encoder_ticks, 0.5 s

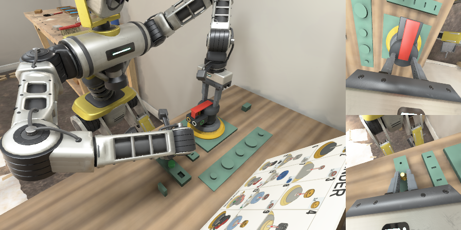R joints 84 31 -102 92 -52 88 70, 319 -84 815, -68 18 -71, 26 97 0, 18. L joints 130 32 -129 112 118 -66 141, 395 137 914, 0 0 -100, -98 20 0, 42. Torso joints 317. Base. Camera 639 -371 1289, -50 60 -63, 78 63 -1
3005,2398,885,3089,1455,3052,2847,18,3531,2413,583,3325,3390,1294,3655,42,317,0,0,2048

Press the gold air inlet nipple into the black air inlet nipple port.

3031,2405,906,3105,1475,3068,2856,10,3524,2410,577,3328,3381,1304,3659,42,316,0,0,2048
